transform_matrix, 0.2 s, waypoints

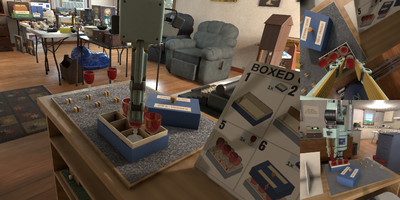R 809 -350 941, 0 0 -100, -65 -76 0, 42. Base. Camera 514 -716 1169, 62 68 -40, 76 -65 7
matrix: 0.764 -0.645 -0.004 0.809 -0.645 -0.764 0.003 -0.350 -0.005 0.001 -1.000 0.941; gripper: 0.042
base: 0.000 0.000 0.000

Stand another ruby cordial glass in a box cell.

matrix: 0.764 -0.645 0.004 0.809 -0.645 -0.764 -0.001 -0.350 0.004 -0.002 -1.000 0.917; gripper: 0.039
